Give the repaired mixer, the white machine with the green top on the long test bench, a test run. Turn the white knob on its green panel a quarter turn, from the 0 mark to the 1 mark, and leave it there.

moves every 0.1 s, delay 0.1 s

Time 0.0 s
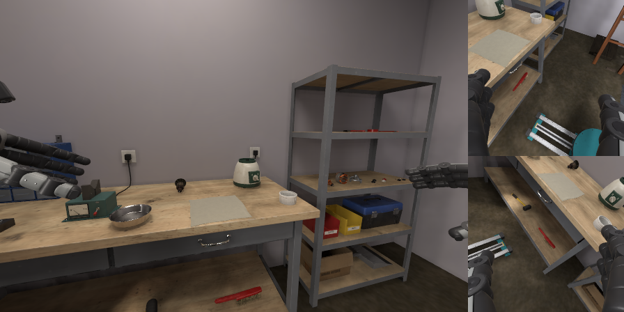C508 R605533335430550551532459585126t500425645i523574647m500574647r477574647e649583280 L433517318566551556565500424126t500576645i523426647m500426647r477426647e356558265

hold
B504500505
B514500518
B527500535
B539499550
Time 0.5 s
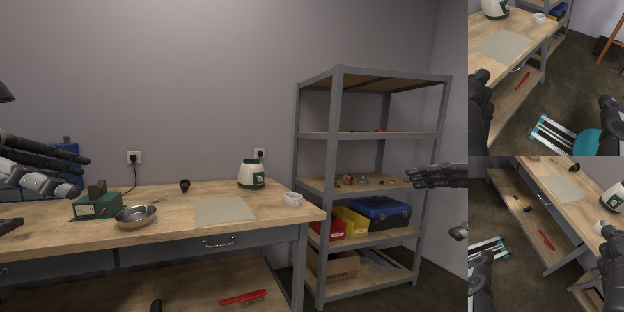C510 R604538338429550550531458585126t500425645i523574647m500574647r477574647e649588281 L432521319565551557566500425126t500576645i523426647m500426647r477426647e357563266

B546497559
B549495563
B547493561
B541492554
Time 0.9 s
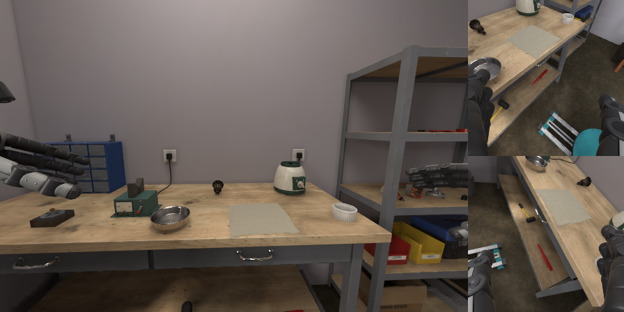C509 R600539340429550550531459586126t500425645i523574647m500574647r477574647e647588279 L428522320565551557566500425126t500576645i523426647m500426647r477426647e354563266

B531492543
B518494527
B506498510
hold
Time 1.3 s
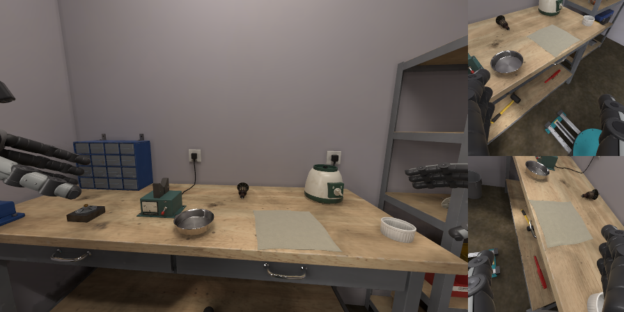C509 R608534333430551551532459585126t500425645i523574647m500574647r477574647e652583277 L436517317566551555564499423126t500576645i523426647m500426647r477426647e360558264

hold
hold
hold
hold
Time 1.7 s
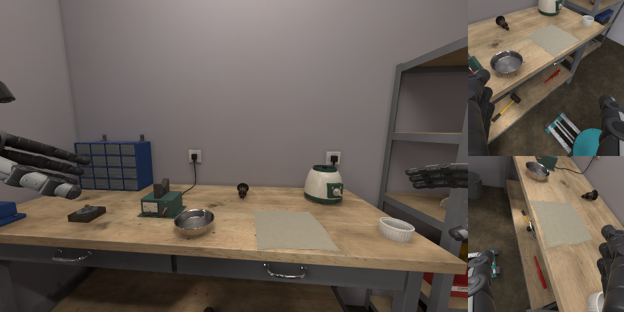C509 R602537333430550551533459585126t500425645i523574647m500574647r477574647e646587277 L430521317566551555564500423126t500576645i523426647m500426647r477426647e353562264

hold
R503503507501503499500t500503500i500497500m500497500r500497500
R507507517502506499500t500509500i500491500m500491500r500491500
R511511529503508499500t500512500i500488500m500488500r500488500
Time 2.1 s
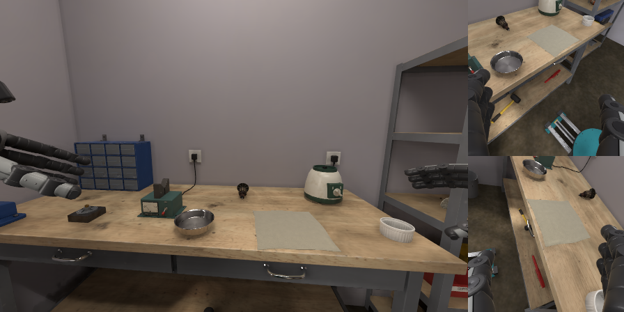C509 R603538335432550554535457583126t500426645i523572647m500572647r477572647e646587277 L430521316566551555564500423126t500576645i523426647m500426647r477426647e354562264

R514514538504510498500t500510500i500489500m500489500r500489500
R516516542505512497500t500508499i500490499m500490499r500490499
R517517544505512497500t500507500i500489500m500489500r500489500
R517517546505512497500t500506500i500489500m500489500r500489500
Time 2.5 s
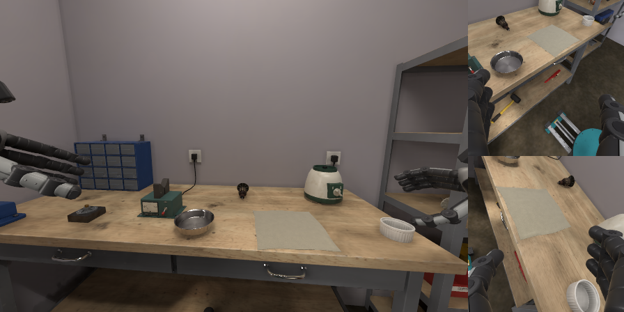C509 R610545352443549566545451575102t500438645i523557647m500557647r477557647e645591278 L430521316566551555564500423126t500576645i523426647m500426647r477426647e353562263

R516517546506512497500t500507500i500488500m500488500r500488500
R516517546506512498500t500507500i500489500m500489500r500489500
R515517547505513498500t500508500i500489500m500489500r500489500
R514518547505513497500t500509499i500488500m500488500r500488500
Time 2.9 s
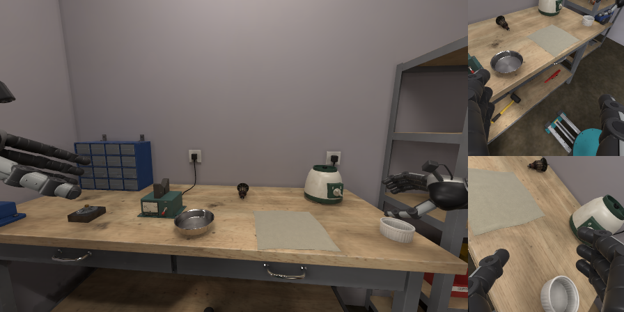C509 R617552373457545578556445562082t500445646i523544647m500544647r477544647e644593278 L430521316566551555564500423126t500576645i523426647m500426647r477426647e353562263

R513518547506512497500t500510499i500488500m500488500r500488500
R512518547506512498500t500510500i500488500m500488500r500488500
R511518547506512498500t500510500i500490500m500490500r500490500
R510518548506512497500t500510500i500495500m500495500r500495500
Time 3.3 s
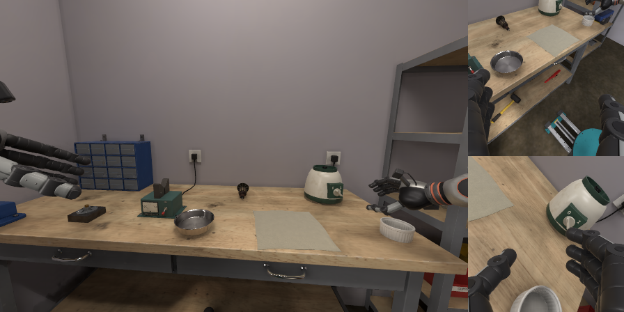C509 R623560394474541587563439547058t500455645i523531647m500531647r477531647e644591280 L430521316566551555564500423126t500576645i523426647m500426647r477426647e353562263

R508517548506512497500t500511500i500496500m500496500r500496500
R506517546506512498500t500512500e490500522
R503517543506512498500t500505500i500499500m500499500r500499500e483512529
R500515538505512498500t500508498i500495499m500495499r500495499
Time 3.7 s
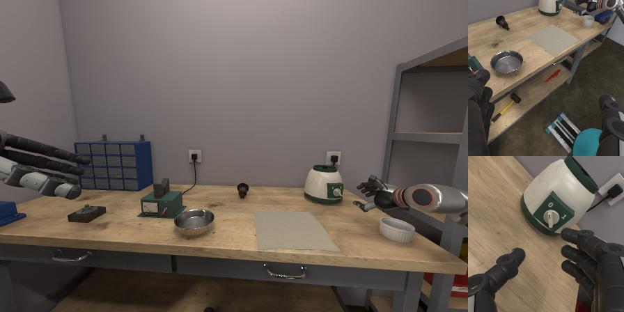C509 R627568415491534593568433531042t500466645i523526647m500526647r477526647e642587287 L430521316566551555564500423126t500576645i523426647m500426647r477426647e354562264

R498511530504511498500t500502500i500499500m500499500r500499500
R497507520504508498500t500504499i500498499m500498499r500498499
R497505513503505499500t500512497i500495498m500495498r500495498
R499502507t500501500i500501500m500501500r500501500
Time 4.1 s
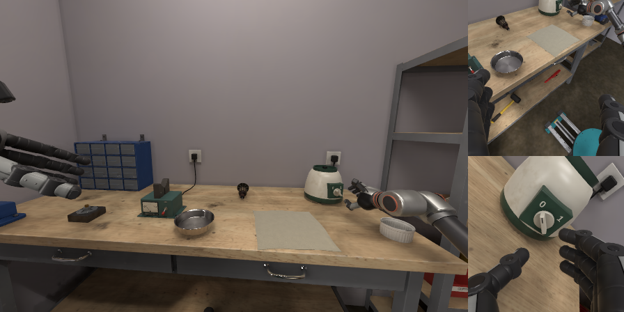C509 R626573427505529596569430518036t500470644i523524646m500524646r477524646e635592297 L430521316566551555564500423126t500576645i523426647m500426647r477426647e354562263

Rt500502500i500500501m500500501r500500501
R500499500500501500500t500497501i500504501m500504501r500504501
Rt500499501
R500500500t500499501
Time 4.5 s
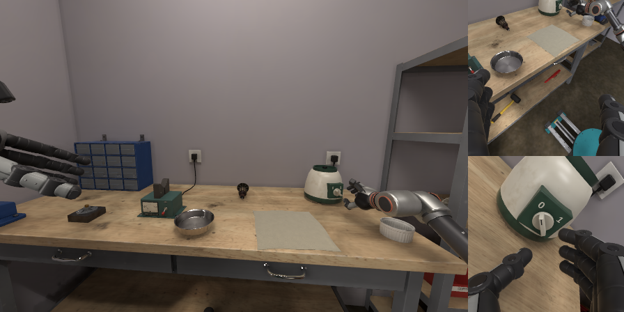C509 R626573428506529596569430516033t500474644i523524646m500524646r477524646e633593298 L430521316566551555564500423126t500576645i523426647m500426647r477426647e353562263

hold
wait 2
R500500499
hold
hold
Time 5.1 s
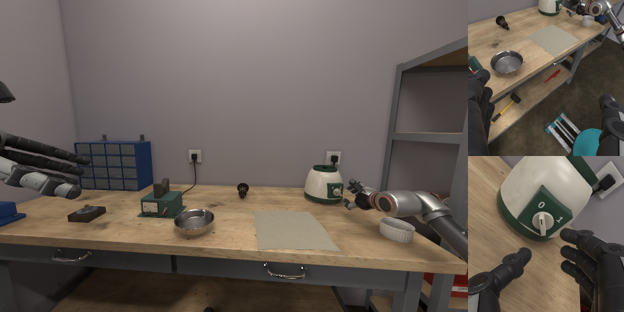C509 R626573428506529596569430516035t500473645i523526646m500526646r477526646e634593298 L430521316566551555564500423126t500576645i523426647m500426647r477426647e354562263

hold
R496500512502501500500t500505500i500495500m500495500r500495500
R491501523503502500500
R491503526504501500500t500505500
R495503523505500500500t500505500i500495500m500495500r500495500
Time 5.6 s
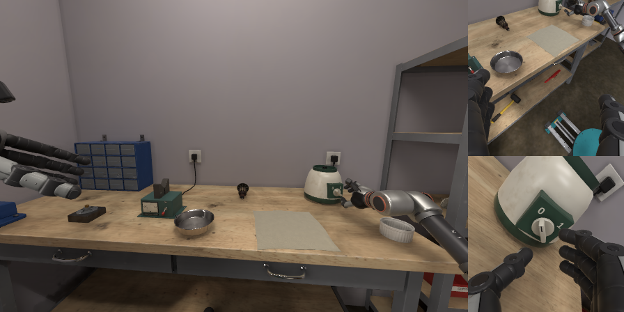C509 R624573433508526596570429514030t500475645i523523646m500523646r477523646e630594303 L430521317566551555564500423126t500576645i523426647m500426647r477426647e353562264

R498501516t500505500i500496500m500496500r500496500
R498500510t500505500i500496500m500496500r500496500
R499500505t500505500i500495500m500495500r500495500
R500501502501501501500t500505500
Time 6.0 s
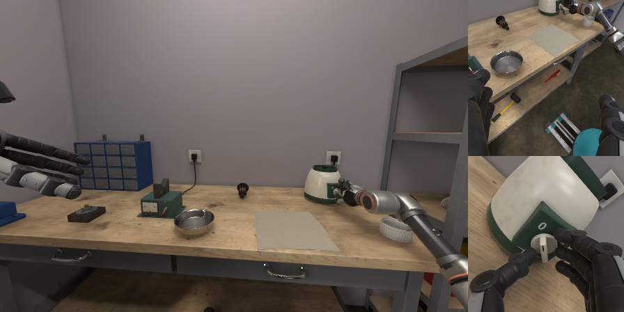C509 R623574441507522597570429511020t500481645i523518646m500518646r477518646e624595308 L430521316566551555564500423126t500576645i523426647m500426647r477426647e353562263

R500499501500500506500t500505500i500495500m500495500r500495500
R501499501498500512500t500505500i500495500m500495500r500495500
R501499500498500516500t500501500i500495500m500495500r500495500
R502498500498500518500t500499500i500495500m500495500r500495500e494502505
